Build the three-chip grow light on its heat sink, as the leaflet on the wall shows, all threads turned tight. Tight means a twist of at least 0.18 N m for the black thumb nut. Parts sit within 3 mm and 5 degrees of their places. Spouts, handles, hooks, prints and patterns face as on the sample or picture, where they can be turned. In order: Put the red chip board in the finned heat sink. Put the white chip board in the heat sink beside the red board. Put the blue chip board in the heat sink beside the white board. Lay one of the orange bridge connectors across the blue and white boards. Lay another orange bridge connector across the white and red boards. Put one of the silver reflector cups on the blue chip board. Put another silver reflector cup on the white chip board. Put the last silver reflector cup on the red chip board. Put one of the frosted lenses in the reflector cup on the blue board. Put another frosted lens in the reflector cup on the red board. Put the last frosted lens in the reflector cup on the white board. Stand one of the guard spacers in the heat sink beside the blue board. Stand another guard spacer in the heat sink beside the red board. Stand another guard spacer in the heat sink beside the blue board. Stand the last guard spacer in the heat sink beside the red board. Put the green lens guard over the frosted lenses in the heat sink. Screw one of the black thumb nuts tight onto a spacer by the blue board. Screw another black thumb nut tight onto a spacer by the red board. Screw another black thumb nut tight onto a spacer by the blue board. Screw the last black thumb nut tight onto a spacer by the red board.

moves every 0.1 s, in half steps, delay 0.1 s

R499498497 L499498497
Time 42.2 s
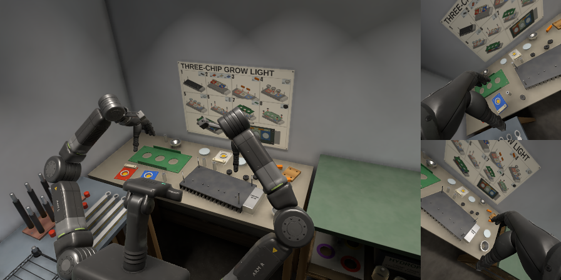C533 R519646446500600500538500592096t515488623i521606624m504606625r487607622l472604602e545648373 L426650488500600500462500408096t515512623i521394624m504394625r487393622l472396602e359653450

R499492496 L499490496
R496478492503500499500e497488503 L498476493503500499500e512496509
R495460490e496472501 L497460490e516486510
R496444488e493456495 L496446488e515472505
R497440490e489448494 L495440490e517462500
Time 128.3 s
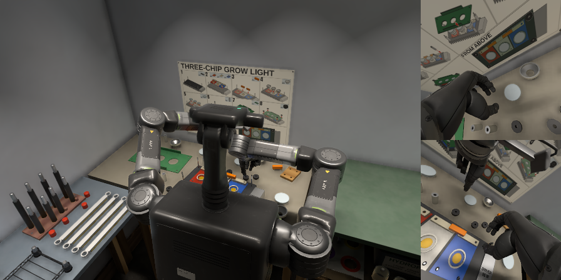C533 R530695488497600502551500586026t514526624i523567625m506567625r490541564l478540557e589647429 L516697535500600500478500403026t515474624i524432625m506433625r490460566l479461560e442626478

R597478444498494499500 L610518472502490501500
R597476444498496499500 L612516473503492499500
R598478442499496497500l500499501 L613518471501492498500e607550488
R598476442499494497500 L612518473500490500500
R597478444499494497500 L608520473500490500500
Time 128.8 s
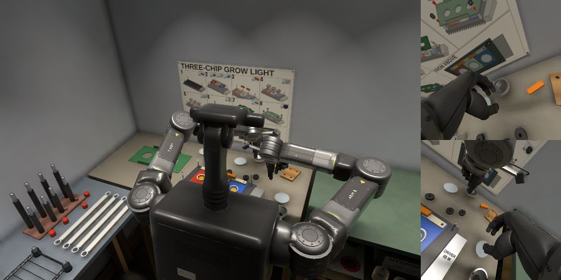C533 R554689474498600501547500588026t514526624i523567625m506567625r490541566l479539559e612645410 L545702528500600500485500401026t515474624i524432625m506433625r490460566l479461560e468632476

R597476444499494497500 L601518475502492501500
R597476444 L585518478503492499500e595564456
R595476445498496499500 L550518486e560556471
R584482450498494499500 L515520495e521538489
R557498466 L497512501e505520498
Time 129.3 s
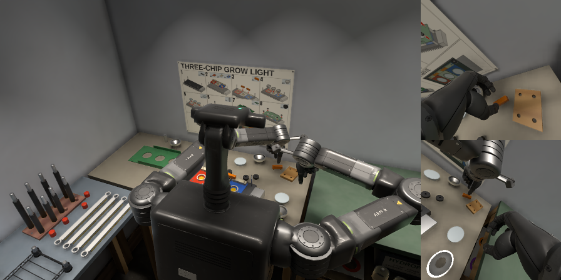C533 R579684461499600501543500590026t514526624i523567625m506567625r490541566l478539560e627644384 L568708523500600500492500400026t515474624i524432625m506433625r490460566l479461560e492646467

R528514481499498497500 L496508501500500500500e503516497
R509516493 L496502501e503514497
L496502499e503512499
hold
hold
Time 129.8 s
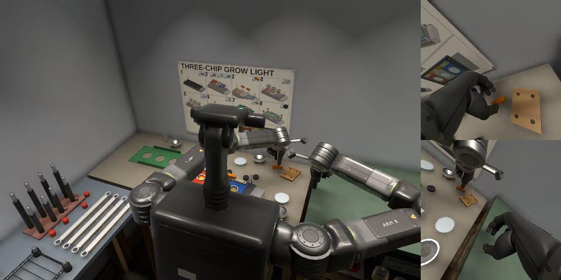C533 R588686456500600500541500591026t514526624i523567625m506567625r490541566l478539560e630646374 L568710523500600500493500400026t515474624i524432625m506433625r490460566l479461560e492650467

R498496499 L498496499
hold
hold
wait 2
R496496501 L494496500
hold
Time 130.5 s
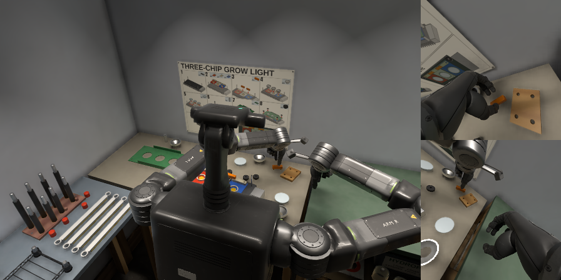C533 R588686456500600500541500591026t514526624i523567625m506567625r490541566l478539560e630646374 L568710523500600500493500400026t515474624i524432625m506433625r490460566l479461560e493650467

R496496501 L494496500
hold
hold
L495510496
L494524493t500498500i500502500m500503500e493530502
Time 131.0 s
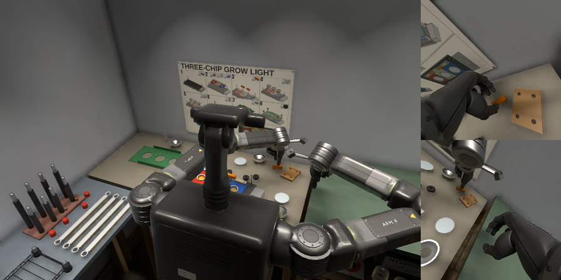C533 R588686456500600500541500591026t514526624i523567625m506567625r490541566l478539560e630646374 L567710523500600500493500400026t515474624i524432625m506433625r490460566l479461560e492650468

L494534493t500496500i500505500m500505500e496542501
L494532498m500505500e499540497
L496520501t500497500i500505500m500505500
R496498499 Lt500497500i500505500m500505500
Lt500497500i500505500m500505500
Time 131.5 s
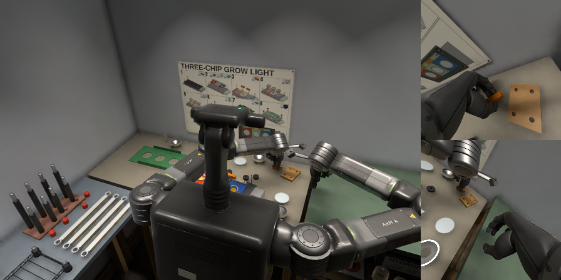C533 R588686456500600500541500591026t514526624i523567625m506567625r490541566l478539560e630646374 L566717523500600500493500400017t515470624i524437625m506438625r490460566l479461560e491657468

Lt500497500i500505500m500505500
Lt500501500i500505500m500501500
Lt500495499i499502499m500503498l500500499
Lt501483495i498506497m500507496r500500497l500500497
L497490497t503473490i498510495m499511494
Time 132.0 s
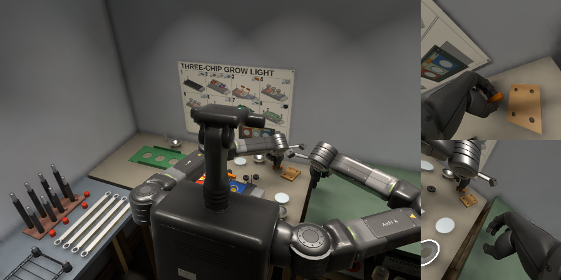C533 R587686456500600500541500591026t514526624i523567625m506567625r490541566l478539560e630646374 L566717523500600500493500400012t515470624i524443626m506443626r490460566l479461560e491657468

L492476497t503472489i498512495m499512494r500500497l501500497e492500505
L472464494498504499500i498514495m499513494r500500497l501499498e459496524
L440464491498512499500r500500497l501499498
L409468486501516498500r500500497l500500498
L392476482501518498500r500500497l500500498
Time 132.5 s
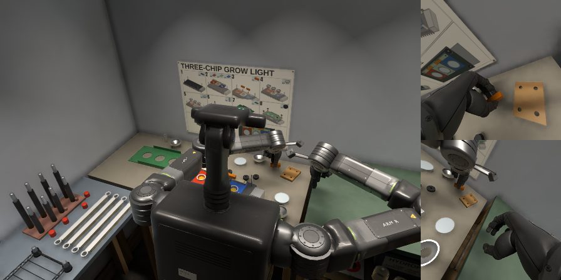C533 R588686456500600500541500591026t514526624i523567625m506567625r490541566l478539560e630646374 L562712521500600500489500401009t515467624i524443625m505443625r490460562l479460556e482656473

L386480480500520500500
L386480480499522502500r500499497l500499498e368484522
L387482478497522501500e373484511
L387484478498520499500e372486500
L386484480498520499500r500499499l500499498e371490491
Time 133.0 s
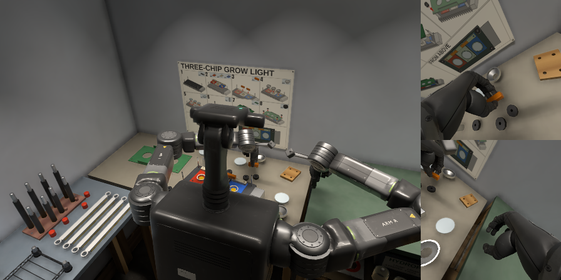C533 R587686456500600500541500591026t514526624i523567625m506567625r490541566l478539560e630646374 L535707517500600501473501404009t515467624i524443625m505443625r490459558l478459553e449652481

L387482482500520500500e377490481
L386484480499520502500e381492471
L386484480499520502500r499499499e382492461
L394486481497520501500e392492456
L408486483498518499500
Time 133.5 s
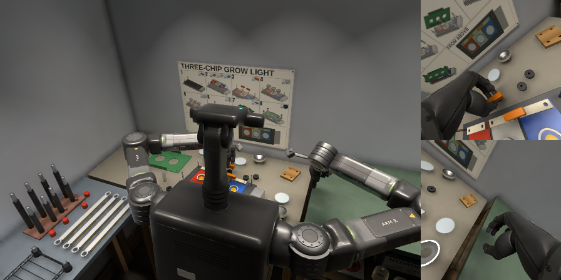C533 R587686456500600500541500591026t514526624i523567625m506567625r490541566l478539560e630646374 L506703512500600501457501410009t515467624i524443625m505443625r490458556l478458551e417650475

L432492488498512499500
L464502493500506500500
L489508496
L501508498
L501504498
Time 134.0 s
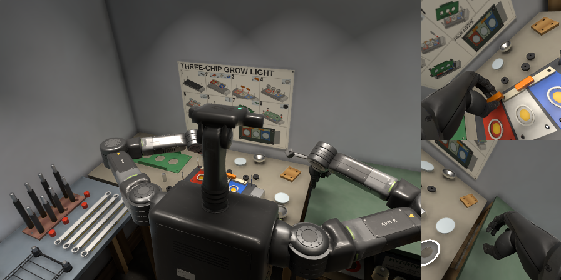C533 R587686456500600500541500591026t514526624i523567625m506567625r490541566l478539560e630646374 L492703510500600500448500414009t515467624i524443625m505443625r490458556l478458551e403650468

L501502498
hold
hold
L498498499
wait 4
L501498498
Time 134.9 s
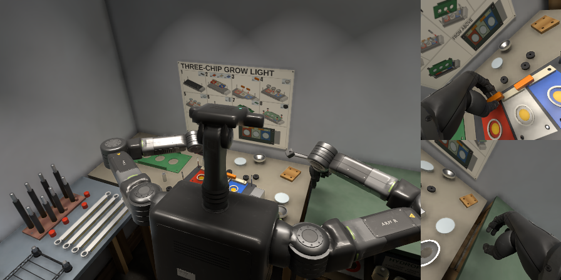C533 R587686456500600500541500591026t514526624i523567625m506567625r490541566l478539560e630646374 L492704510500600500449500414009t515467624i524443625m505443625r490458556l478458551e403650468

L503498499
hold
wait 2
L501500498500504500500
L501504498500508500500
L500508500
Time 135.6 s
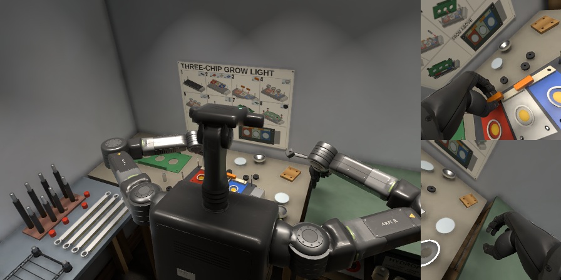C533 R587686456500600500541500591026t514526624i523567625m506567625r490541566l478539560e630646374 L493704510500600500448500415009t515467624i524443625m505443625r490458556l478458551e403650468

L500508500t502473489i496514494r500499500
L501506498
L499506497
L499508497
L499510497
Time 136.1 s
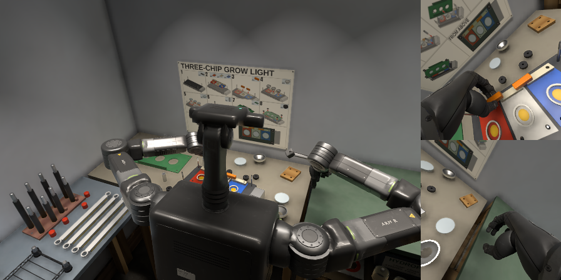C533 R587686456500600500541500591026t514526624i523567625m506567625r490541566l478539560e630646374 L493706510500600500446500416009t515467624i522443625m505443625r490457556l478458551e403651468

L499510497
L499508497
L498510499
hold
hold
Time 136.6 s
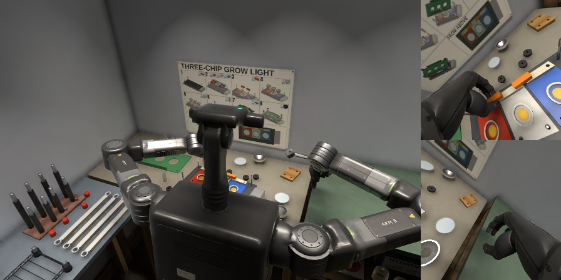C533 R587686456500600500541500591026t514526624i523567625m506567625r490541566l478539560e630646374 L493708510500600500446500416008t514467624i522443625m505444625r490457556l478458551e403652468

L499500497
L499496497
L499494497
L498492499
hold
L501492498
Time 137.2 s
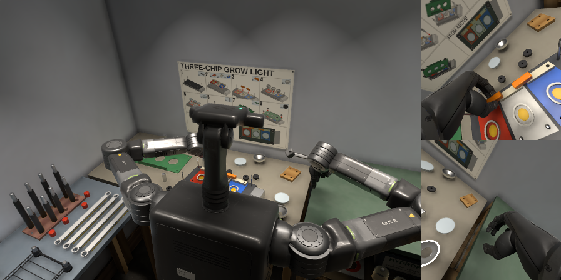C533 R587686456500600500541500591026t514526624i523567625m506567625r490541566l478539560e630646374 L493707510500600500446500416009t514467624i522443625m505443625r490457556l478458551e403652468

L501494498
hold
hold
L499500497t503469486i499516493m500514493
L499504497t504465482i498518491m500516491
L499508497t504464482i497519491m500517491
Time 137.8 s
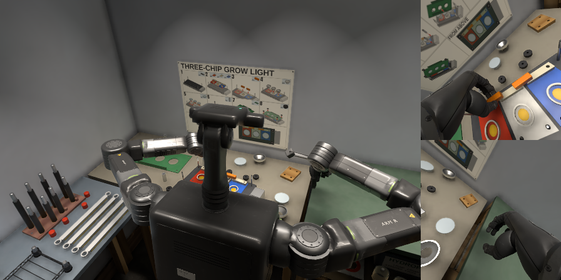C533 R587686456500600500541500591026t514526624i523567625m506567625r490541566l478539560e630646374 L493707510500600500446500416008t514467624i524443625m505443625r490457556l478458551e403652468

L500510500
L500510500
L499512497
L499506497
L499500497
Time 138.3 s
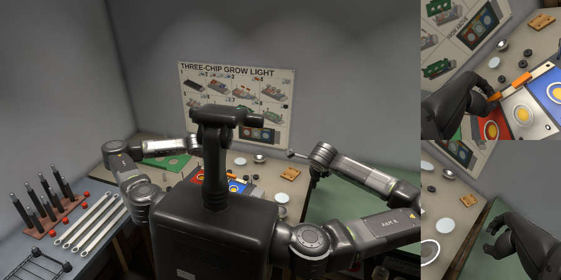C533 R587686456500600500541500591026t514526624i523567625m506567625r490541566l478539560e630646374 L493708510500600501446501416008t514466624i520443625m507443625r490457556l478458551e403652468

hold
hold
L499500497
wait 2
R487506495t501494500i500506500m500506500 Lt502481493i501510496m499509496
R472514494t501489500i500512500m500512500 Lt500499500i500501500m500501500
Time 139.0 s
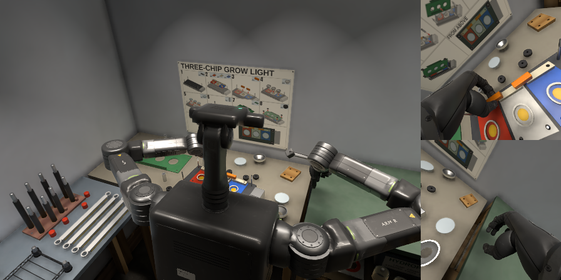C533 R587686456500600500541500591026t514526624i523567625m506567625r490541566l478539560e630646374 L493708510500600500446500416008t514466624i520443625m507443625r490457556l478458551e403652468

R457524491t500484500i500516500m500516500 L499498497t500501500i499499500m500499500
R447530489t500483500i500517500m500517500 Lt500501500i499498500m500498500
R443534488t500487500i500513500m500513500 Lt500501500i499498500m500498500
R440534489t500492500 L498494499t500502500i499497500m500498500
R440536489 L500482500t500506500i501493500m500492500r500502503l500501503
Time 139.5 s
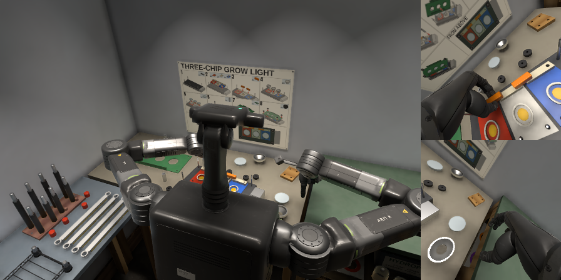C533 R577692454500600500541500591068t515506624i524588625m506588625r490541566l478539560e628648381 L493708510500600500446500416013t514469624i520441625m507441626r490457556l478458551e403652468

R440534489 L501468504t500505500r500503504
R443534488 L499450521500496500500t501503500i503495500m500494500r500500505l501502506e507476505
R443534488 L496436541500490500500m499498500r500500503l500501504e512470509
R445536488 L493426559500486500500i502499500r500500502l500500503e519468511
R450536490 L494426570500486500500t500499500r500500502l500500502
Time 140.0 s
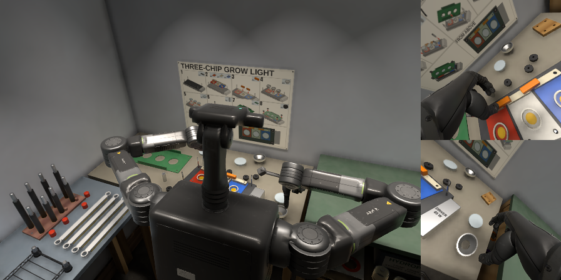C533 R562701452500600500541500591074t515502624i524591625m506591625r490541566l478539560e623653393 L492699514500600500448500414026t515474624i522433625m507433626r490459561l478460556e404648469

R469528493 L493428572500486500500i501500500r500500502
R487522495 L493438566500486500500r500500502
R499512497 L496468545502490501500r500500502l501500501
R503506499 L499496525502494501500r500500502
R501504498 L498510510
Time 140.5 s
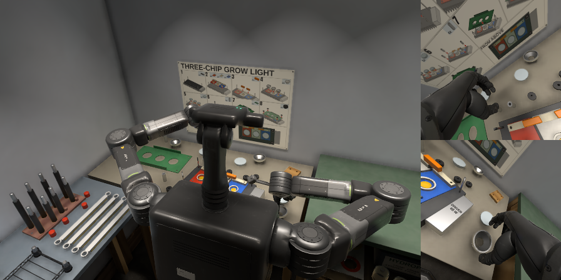C533 R555708451500600500541500591074t515502624i524591625m506591625r490541566l478539560e619657399 L491684530500600499458500409025t515473624i524433625m506433626r490459564l478460558e410643472

Lr500501501l500501501
R501500498 Lr500501501
hold
hold
hold
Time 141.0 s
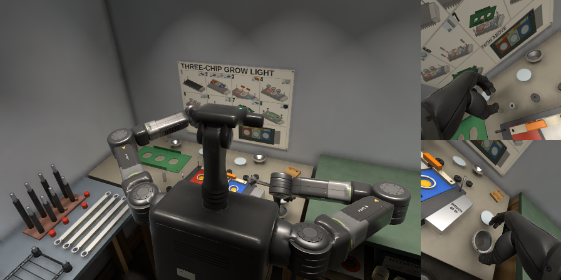C533 R556709451500600500541500591074t515502624i524591625m506591625r490541566l478539560e620658399 L490686532500600500459500409025t515473624i524433625m506433626r490460566l478461560e411643472

hold
R501498496
hold
hold
R501498498
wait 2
R501506498
R501514498
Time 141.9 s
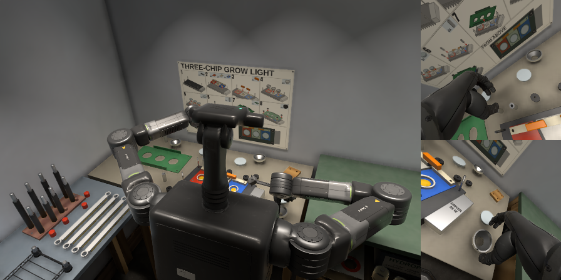C533 R556709451500600500541500591074t515502624i524591625m506591625r490541566l478539560e620658399 L490686532500600500459500409025t515473624i524433625m506433626r490460566l478461560e410643472

R501524498
R501528498t500503500i500497500m500497500
R501526498t500505500i500494500m500495500
R501520498m500495500
Rt500505500i500494500m500495500
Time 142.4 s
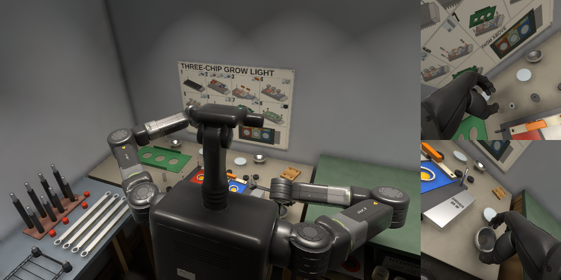C533 R556715451500600500541500591067t515506624i524587625m506588625r490541566l478539560e620661398 L490686532500600500459500409025t515473624i524433625m506433626r490460566l478461560e410643472

R499504497t500504500i500495500m500495500
Rt500504500i500495500m500495500
Rt500504500i500495500m500495500
Rt500499500i501500500m500495500
Ri500501500m500495500
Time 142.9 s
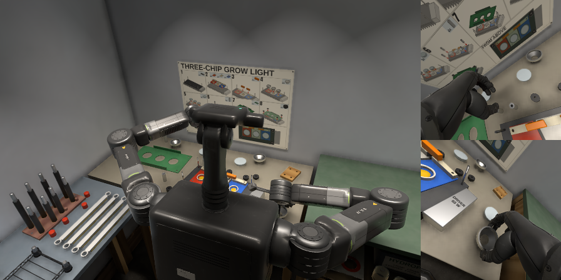C533 R556716451500600500541500591057t515509624i524581625m506581625r490541566l478539560e619662398 L490686532500600500459500409025t515473624i524433625m506433626r490460566l478461560e410643472

Rt500504500i500498500m500499500r500500499
R501490498t501510500i499496500m500499499r500500498l501501498
R500476500t501515499i499494500m500497499r500500497
R488454509500502500500t501513499m500495499r500500497l501500497
R469436521500504500500t500512499i500493499m500494499r500500497l501500497
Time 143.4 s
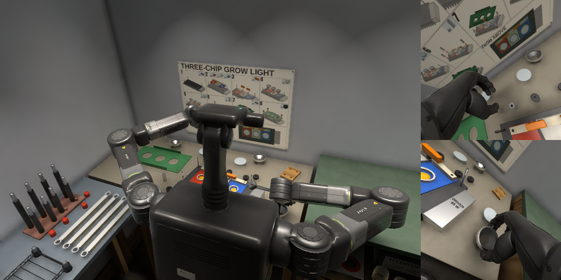C533 R556713451500600500541500591055t515511624i524581626m506580625r490541564l479540558e619661398 L490686532500600500459500409025t515473624i524433625m506433626r490460566l478461560e410643472

R446434538500508500500t500511499i500492499m500493499r500500497
R424448551500512500500r500500497l500500498e427468595
R412464560500516500500m500494499r500500497l500500498e412456600
R409470563500516500500e402440592
R411470563502516501500i499494500r500501497l500501498e397440577
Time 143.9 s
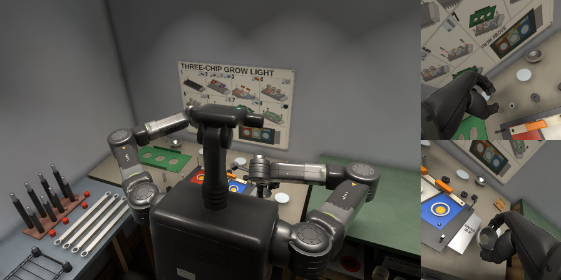C533 R539701462500600500549500587054t515511624i524580625m506579625r490540560l479539554e606653416 L490686532500600500459500409025t515473624i524433625m506433626r490460566l478461560e411644472

R412470561502516501500e395466566
R412472561502516501500e394494557
R409474563500516500500r500501498l500501498e392504550
R426494552500512500500
R452532532502508501500
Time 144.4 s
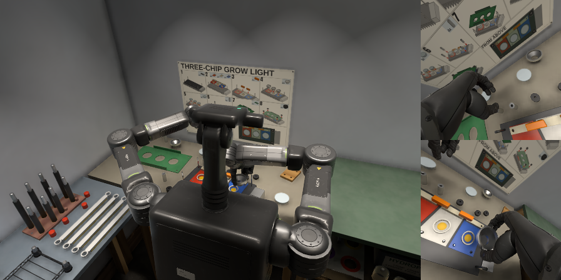C533 R517695479500600499561501579054t515511624i524580626m506579625r490542557l478541552e580645433 L490686532500600500459500409025t515473624i524433625m506433626r490460566l478461560e411644472

R480550514
R495540502
R501518498
R501508496
R501504498
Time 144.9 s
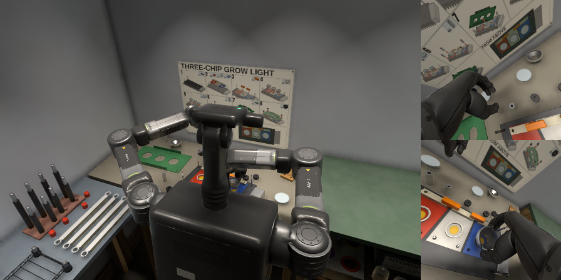C533 R512703482500600500563500578054t515511624i524580626m506579625r490542556l478541551e571650436 L491686532500600500459500409025t515473624i524433625m506433626r490460566l478461560e411644472

R501502498
hold
hold
hold
R503504497501500503500
R506510496503500503500
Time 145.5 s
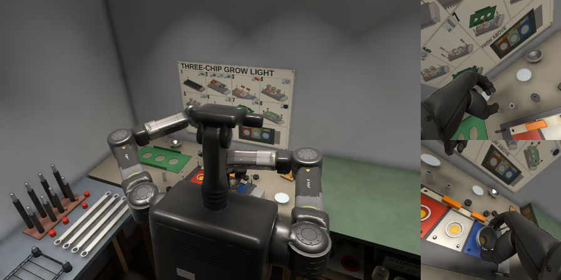C533 R512704482500600500563500578054t515511624i524580626m506579625r490542556l478541551e571650436 L490686532500600500459500409025t515473624i524433625m506433626r490460566l478461560e411644472

R506514496503500503500
R503514497
R501510498
R501504498
R501500498
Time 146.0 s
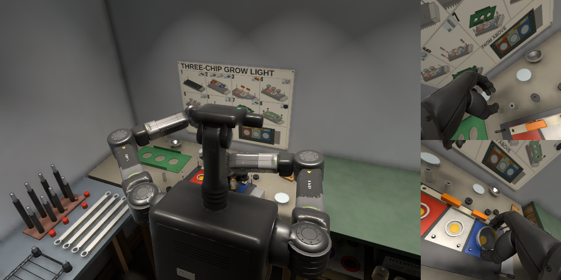C533 R513707482498600502563500578054t515511624i524580626m506579625r490542556l478541551e573652435 L490686532500600500459500409025t515473624i524433625m506433626r490460566l478461560e411644472

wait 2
Rt500506500i500497500m500497500
R501498498t500501500i500500501m500499500
Rt500499500i500501500m500501500
Rt500499500i500502500m500502500
Rt500498500i500502500m500503500
Rt500497500i500503500m500503500 L501496496
Rt500495500i500505500m500506500r500500503l500500502
Rt500498500r500499504l500499503
Rr500498508l501498506
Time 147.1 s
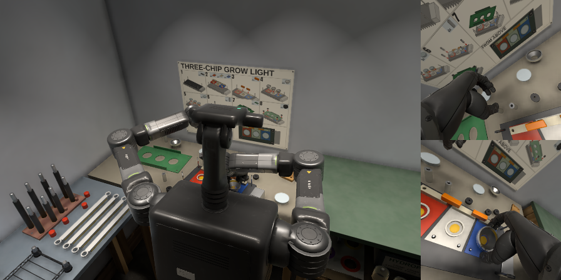C533 R513707482498600502563500578066t515505624i524586626m506586626r490542558l478541552e573652435 L490686532500600500459500409025t515473624i524433625m506433626r490460566l478461560e411644472

Rl500499504
Rl500500503
Rr500500502l500500502
R501496498r500500502 L507500498500498500500t500506500i500494500m500494500
R501494498l500500502 L521504501500492500500t500512500i500488500m500489500
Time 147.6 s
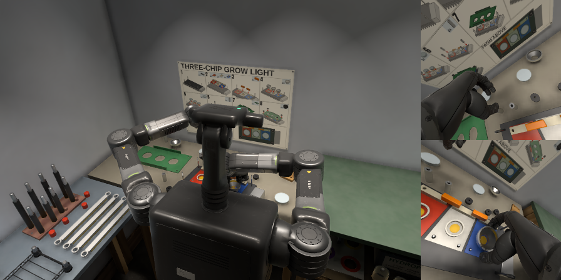C533 R513707482498600502563500578067t514506624i524587626m506587625r490540565l478540558e573652435 L490686532500600500459500409025t515473624i524433625m506433626r490460566l478461560e411644472

R501488498 L544512503499484497500t500516500i500484500m500484500
R503476497 L567520508499474496500t500518500i500483500m500483500e563498525
R513454494l501499501 L584526509498466495500t500514500i500487500m500487500
R528430489500498500500e527442491 L591528512500462494500
R551426482500494500500e550434480 L594530511500462494500
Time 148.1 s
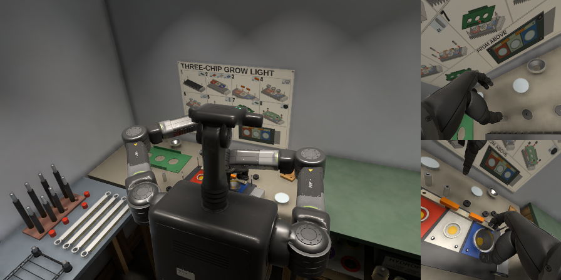C533 R514701481498600502563500578067t515506624i524587626m506587625r490540566l479539560e574650435 L505691534503600498478499402070t515496624i524411625m506411626r490460566l478461560e423643477

R575438474500490500500 L596532512500462494500
R595460469498488499500 L596530512500462494500
R604472466498486499500 L596530512502462494500
R606476466499486497500 L597530510502462494500
R604476466499486497500 L597530510503462492500
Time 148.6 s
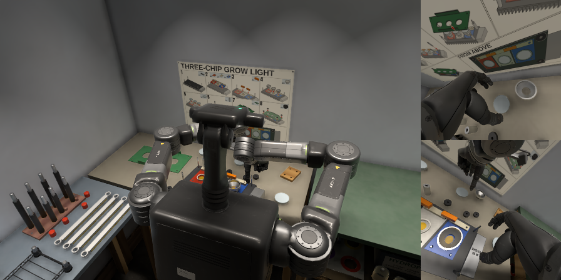C533 R535689475498600501555500584067t515506624i524587626m506587625r490540566l479539560e593639426 L529699538509600501511500401073t515498624i524409625m506409626r490460566l478461560e450648481

R604476466499486497500 L588530509503464492500
R602478467498486499500 L573530510502470494500
R602478467498486499500 L549526505503478497500
R596480469498488499500e570518406 L523518502
R577490475501490498500 L504512499
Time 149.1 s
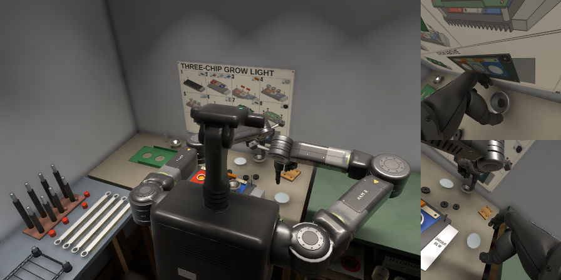C533 R561684467499600500544500590067t515506624i524587626m506587625r490540566l479539560e616637404 L547707540513599504536500407073t515498624i524409625m506409626r490460566l478461560e480654474

R546510485 L496508501
R517516494 L496504501
L496502501
hold
hold
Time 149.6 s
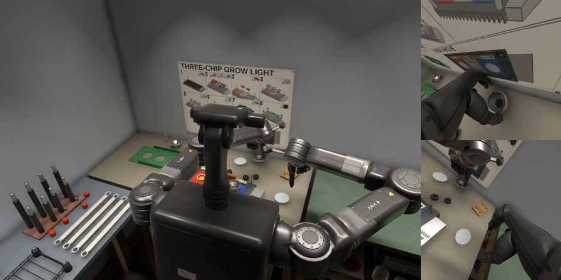C533 R570686464500600500541500591067t515506624i524587626m506587625r490540566l479539560e623641393 L548709541513599505536500407073t515498624i523410625m506409626r490460566l478461560e482655473

L496498499
hold
Li501499500
hold
hold
R496498499
R494498500 Li500499500
L496498499i500498500
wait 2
